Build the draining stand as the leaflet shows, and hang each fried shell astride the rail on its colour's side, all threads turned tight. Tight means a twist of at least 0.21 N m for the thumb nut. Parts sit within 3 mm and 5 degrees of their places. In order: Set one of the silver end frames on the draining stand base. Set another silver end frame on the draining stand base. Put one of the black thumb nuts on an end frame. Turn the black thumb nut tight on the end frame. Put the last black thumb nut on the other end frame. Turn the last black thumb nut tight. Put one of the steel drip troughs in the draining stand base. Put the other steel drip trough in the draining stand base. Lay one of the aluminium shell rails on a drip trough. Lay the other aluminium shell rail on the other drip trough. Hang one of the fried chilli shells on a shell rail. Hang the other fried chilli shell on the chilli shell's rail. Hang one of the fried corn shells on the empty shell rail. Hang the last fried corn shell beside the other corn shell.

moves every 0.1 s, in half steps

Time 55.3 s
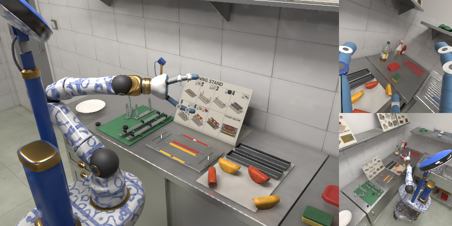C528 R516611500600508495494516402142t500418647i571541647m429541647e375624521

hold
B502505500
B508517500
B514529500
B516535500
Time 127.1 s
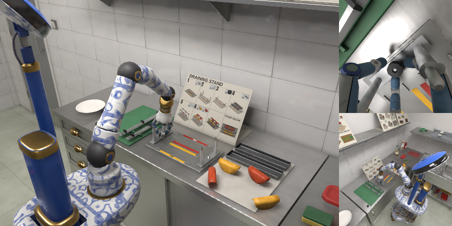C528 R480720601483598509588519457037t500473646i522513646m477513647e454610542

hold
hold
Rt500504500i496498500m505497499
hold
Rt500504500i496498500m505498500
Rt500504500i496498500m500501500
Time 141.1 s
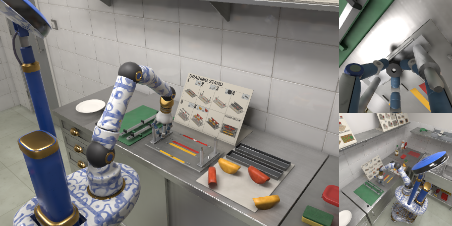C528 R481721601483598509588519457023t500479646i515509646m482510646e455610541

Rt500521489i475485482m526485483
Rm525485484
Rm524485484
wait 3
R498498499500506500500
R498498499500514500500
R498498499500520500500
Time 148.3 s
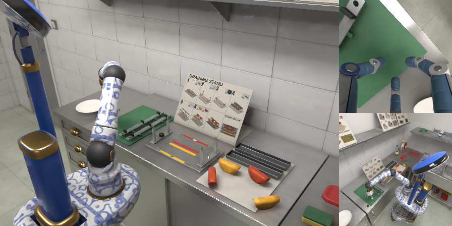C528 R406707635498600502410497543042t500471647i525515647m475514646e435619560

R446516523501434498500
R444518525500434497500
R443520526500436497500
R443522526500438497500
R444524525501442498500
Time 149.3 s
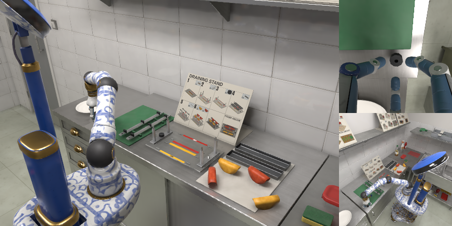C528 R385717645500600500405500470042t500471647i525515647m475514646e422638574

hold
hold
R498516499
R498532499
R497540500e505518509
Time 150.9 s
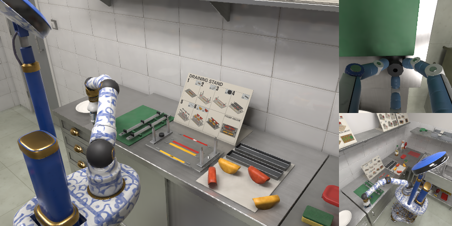C528 R385725645499600500405499470030t500478647i519511647m480512646e423641576

Rt500505500i495497500m504498500
Rt500503499i496498498m503498499
Rt500508496i488493494m511494495
Rt500514493i481489489m518489490
R500496500t500516492i479488487m520488488
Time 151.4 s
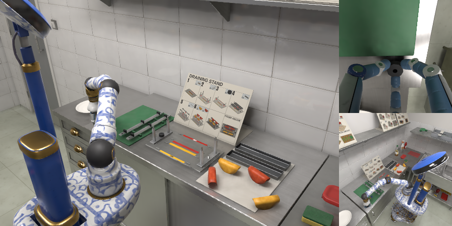C528 R385725645499600500405499470023t500481646i516509647m482510646e423641576

R500484500t500513494i483490490m517490491
R500468500t500510495i487492493m514492493
R500446500
R501426498
R503418497m514493493
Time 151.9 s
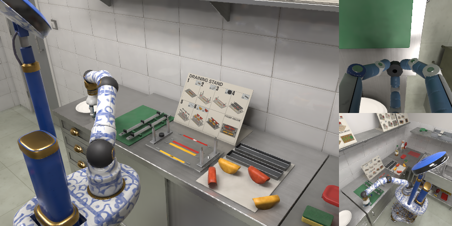C528 R385712645499600500404499470023t500481646i516509646m482510646e423637574

R509416495t500512495i486492492m515492492
R525422484t500513494i484491491m517491491
R543430473500502500500t500515493i482490489m519490489
R561442462500506500500i481489489m520489489
R572458455498512499500
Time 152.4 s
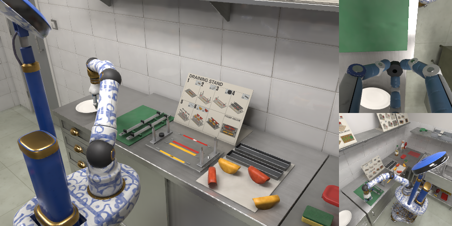C528 R393695640499600501404500472023t500481646i516509646m482510646e429625566

R583472448498516499500
R588484445497518500500
R592492443497518500500
R595498443497518500500e548458436
R596502441498518499500e541462436
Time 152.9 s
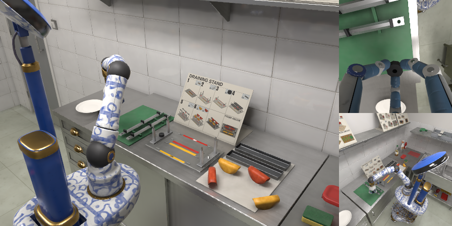C528 R419691623499600501401499489023t500481646i516509646m482510646e442611549

R594502440498518499500
R593502441498520499500
R595502443497522500500
R596504441499520502500
R596504441500520500500
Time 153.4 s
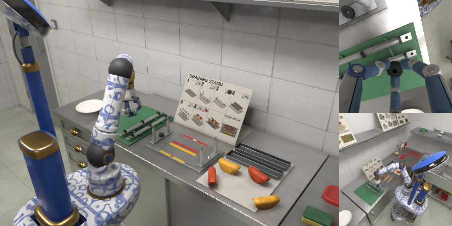C528 R441692609499600501400499506023t500481646i516509646m482510646e448602532

R596502441498522499500t500513494i484492491m517491491
R593502441497522500500t500511495i486493493m515492492
R595502443497522500500
R595502443498522499500i487493493m514493493
R595504443498522499500
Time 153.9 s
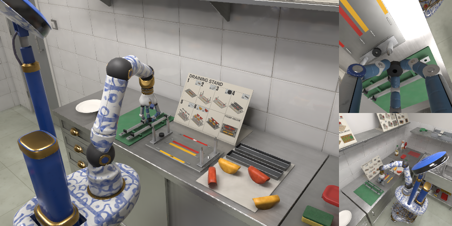C528 R466693594499600501403499526023t500481646i516509646m482510646e449598520

R594502440498522499500t500512494i485492492m516491491
R594502440498522499500t500511495i487493493m514492492
R596502441498522499500
R595502443498522499500i486492492m515492492
R593502441500520500500i487492493m514492493
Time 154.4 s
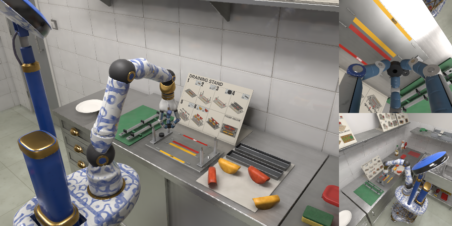C528 R494693576499600500411499546023t500481646i516509646m482510646e452598514

R594504440500520500500
R596504441498520499500
R595506443498518499500i486492492m515492492
R592508443500518497500t500513494i484491491m517491491
R588516445500516497500t500514493i482490490m519490490
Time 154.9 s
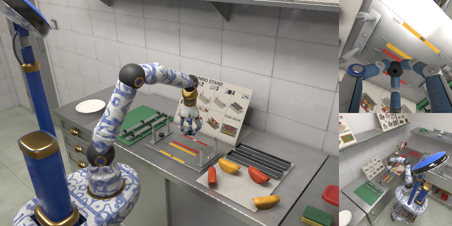C528 R518695561499600500421499561023t500481646i516509646m482510646e461601511

R584524447500516497500t500515493i481489489m520489489
R577536452500514500500e552528486
R568548457500510500500e552532486
R553560469
R535566479500502497500
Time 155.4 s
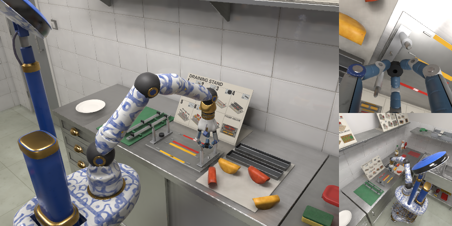C528 R536708550498600500426498568023t500481646i516509646m482510646e475609508

R517556488
R507540495
R500520500
R499506502t499510496i487494494m514492493
hold
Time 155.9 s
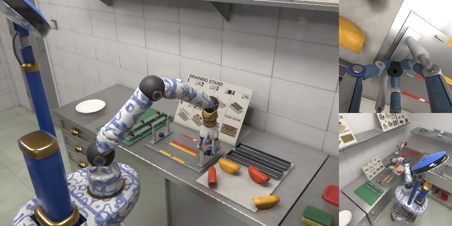C528 R537715548499600500427499568023t500481646i516509646m482510646e479613508

hold
Ri487493493
R499504502497500500500
R496508502
R496510502497500500500
R498510499
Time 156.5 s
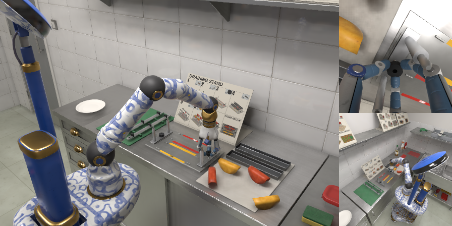C528 R537716549499600499427500568023t500481646i516509646m482510646e479613509

R500508500
R500508500
R500508500
R500510500
R500510500
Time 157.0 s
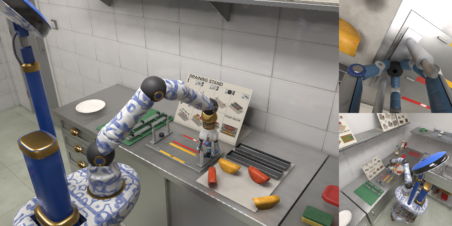C528 R537718549499600498427500568023t500481646i516509646m482510646e480614510

R500508500
Rt499512495i486492493m516492493
R500504500t499513494i484491492m518491491
Rt499515493i482490490m519490490
Rt499515492i481490489m520489489
R500500500t499515493
Rt499515493
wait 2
Rt499514493i482490490
R499502502498500496500t500507497i491495496m510495496
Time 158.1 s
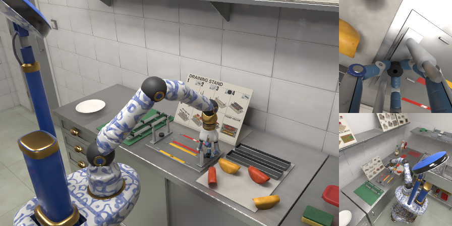C528 R537719549499600499427500568022t500482646i516509646m482511646e480614510

R497504503493500492500t500499500i499500500m500500501
R497502503488498486500i501501500m499500500
R497502503487498482500t500499500i501501500m499501500
R497500503487500484500t500499500i502501500m498501500
R495500503489500488500t500498500i503502500m497502500
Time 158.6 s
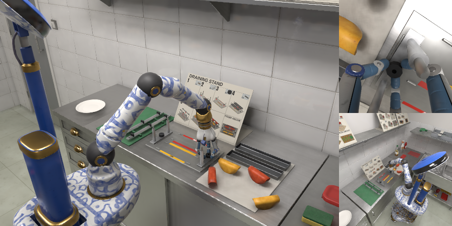C528 R536720549511599490427515567028t500478646i518510646m480511646e476612515

R475504506t500497500m497502500
R458504502t500497499m499501500
R478498480m501500500
R513492462500500500500t500504498
R545492472i502501500
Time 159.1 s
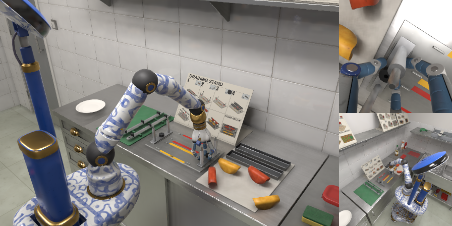C528 R532720547514598487427519566035t500473646i520512647m478513646e472609514

R560492499t500501500
R549500529m501489499
R522506549m504488498
R482508552m501495499
R455512541i492502499m498496500
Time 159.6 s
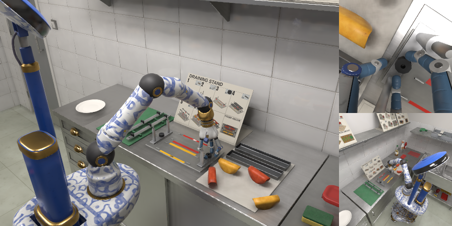C528 R541719550513598487427519566040t500475646i534508647m480513646e477614518

R448510504i488502498m498499500
R452502467i494501499m499501500
R475498444t500510498i498502500
R508490448t500513497i500501500
R545490472
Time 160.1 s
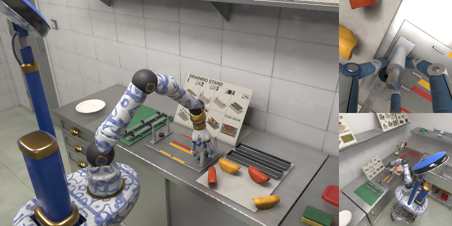C528 R533720546514598487427519566036t500475646i521513646m477517647e472609515

R560492499t500501500i501500500
R547500528t500498500m501488499
R521506548m503487498
R482508552t500498501m501496500
R456512542
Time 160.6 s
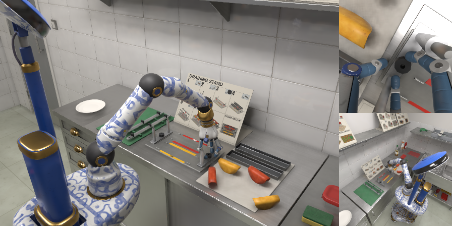C528 R541719550513598487427519566039t500475646i533509647m479512646e477614518

R448510504i488503499m499501501
R453502465i495501499m500501500
R475498444t500510497i499500500m500501500
R508492448t500513497m500501500
R544490471t500506498
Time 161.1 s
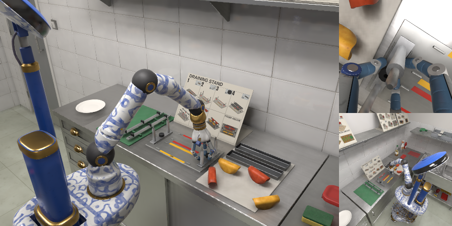C528 R533720546514598487427519566037t500475646i522513646m477517647e472609515

R559492496t500501500i501500500
R550500527t500498500m501488498
R522506549m503487498
R480508553m501496499
R455512541i491503499
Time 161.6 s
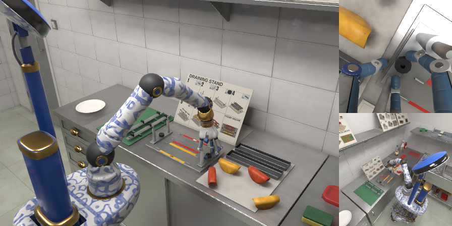C528 R539720552513598487427519566040t500475646i533509647m479511646e477614518

R448510504i487504499m499501501
R453502465t500502500i495501500
R474498443t500510498i499500500m500501500
R508490448t500512497i501500500m500501500
R545490472
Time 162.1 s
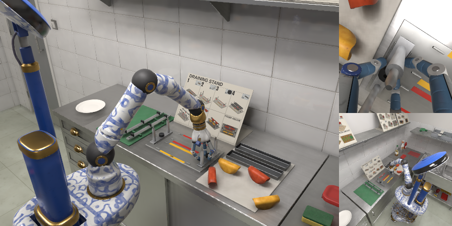C528 R532720546514598487427519566037t500475646i522513647m477517647e472609515

R561492498t500500501
R550500527t500498501m500488499
R521506548m502488498
R480508553m501496499
R460512540
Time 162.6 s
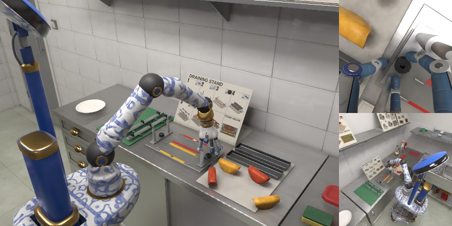C528 R540719551513598487427519566041t500474647i533509648m479512646e477614519

R472506500i488502499m499501501
R493496464i496500500
R500496464i499500500
R503496484t500503499m500501500
Rt500501500i501500500
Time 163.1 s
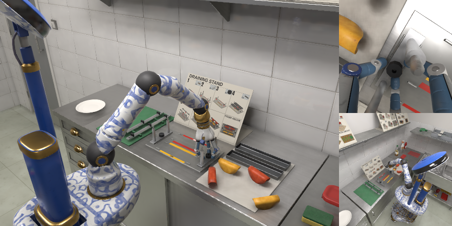C528 R537720549514598487427519566036t500474647i522513647m477513647e475611517

hold
R494500501t500499500
R475504503
R460506502
R479500481
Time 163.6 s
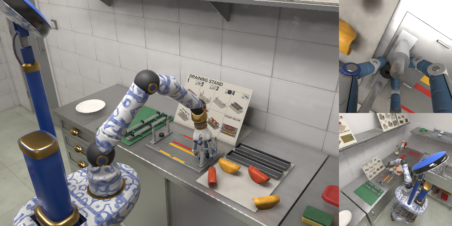C528 R534721549514598487427519566038t500471647i523513647m477513647e473610517

R513492462t500504499
R545490472
R560492499t500501500
R549498529m503490499
R522504549m505490498
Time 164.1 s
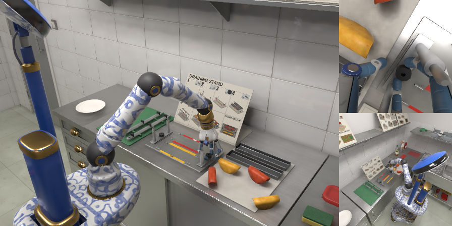C528 R541719547513598487427518566039t500474647i525513647m476516647e477613516

R482508552m501496499
R456512539i491503498m498497500
R446510503i487503497m498500500
R452502467i495501499
R475496444i499500500
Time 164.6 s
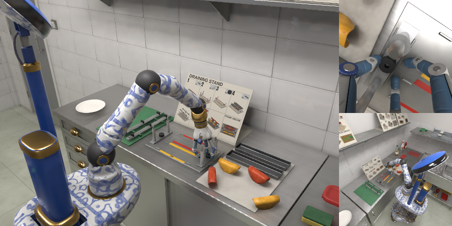C528 R533721551514598487427519566042t500465649i522513646m477513646e473610518

R510490449t500512497i501500501
R547490471t500505498
R560494499t500501500m501496500
R549500529t500498501m502491500
R520506549m505491499
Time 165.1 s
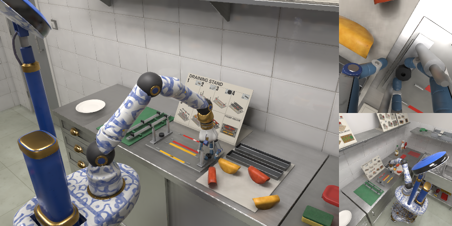C528 R541720547513598487427518566039t500475646i525513647m476516647e477613516

R482508552m501496499
R458512540i492500499
R448508504i489500498m498499500
R453502465i495501499m499501500
R477498443t500509497i499502499
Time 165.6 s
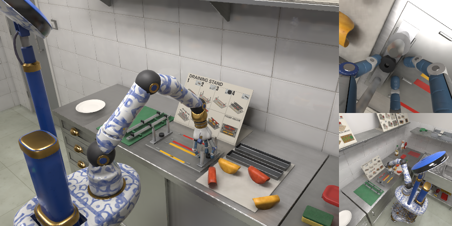C528 R533721551514598487427519566042t500465649i522512646m477513646e473610518

R510492449t500512497i501501500
R544490471t500505498
R558492498t500500501
R549498529m502491499
R521506550m505491498
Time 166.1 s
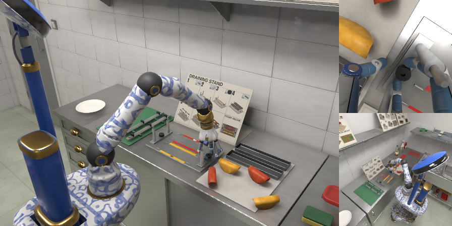C528 R541720547513598487427518566039t500474647i525513647m476516647e477613516

R482508552t500499500m501495500
R456512539i492501499
R446508503i489501498m498499500
R453502465i495501499
R477496443t500510497i498502500m500501500
